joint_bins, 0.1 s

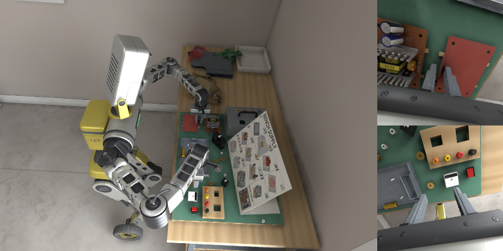R joints 112 50 -108 117 -77 83 -116, 384 -188 964, 0 0 -100, 1 -100 0, 56. L joints 74 59 -82 112 80 -87 -37, 404 252 860, 0 -1 -100, -100 -1 0, 17. Torso joints 375. Base. Camera 315 -741 1988, 2 64 -76, 100 3 5

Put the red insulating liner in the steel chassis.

128 128 128 128 128 128 128 129 128 128 128 128 128 128 128 1 128 128 128 128
